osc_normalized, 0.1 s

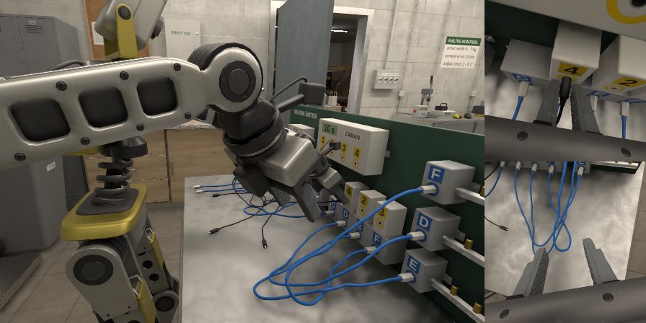R 341 -395 285, 54 25 -81, 42 -91 0, 45. L 617 -109 142, 67 0 -74, 0 -100 0, 16. Base. Camera 197 -696 445, 20 94 -29, 98 -21 1

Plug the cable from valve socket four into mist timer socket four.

[0.000, 0.000, 0.000, 0.000, 0.000, 0.000, 0.17, 0.000, 0.000, 0.000, -0.001, -0.004, -0.002, 0.55, 0.000, 0.000, 0.000]
